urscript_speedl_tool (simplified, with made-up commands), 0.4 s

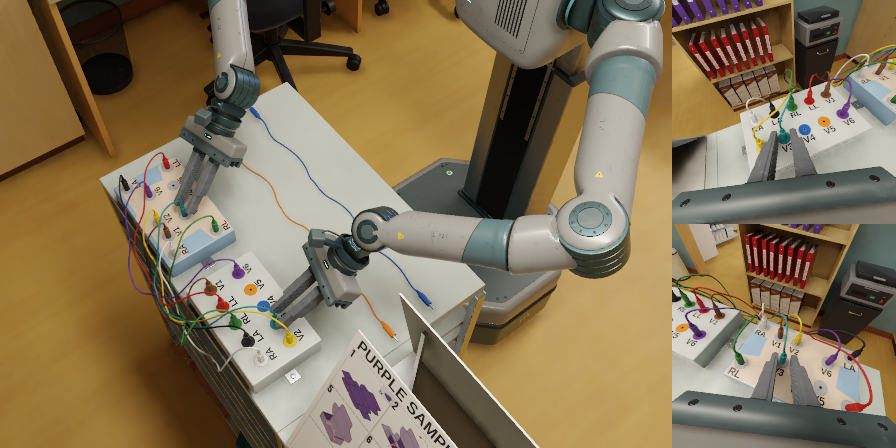R -303 1170 839, -44 71 -56, -78 0 62, 22. L -101 1171 590, -66 71 -26, -36 0 93, 22. Base. Camera 1241, 0 83 56, 100 0 0

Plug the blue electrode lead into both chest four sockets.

right: speedl(in_tool([0.005, 0.000, -0.132, 0.00, -0.15, -0.18]), a=5)
right: rq_move(212)
left: speedl(in_tool([0.006, 0.001, -0.131, -0.01, -0.16, 0.17]), a=5)
left: rq_move(212)
set_base([0.000, 0.000, 0.000])
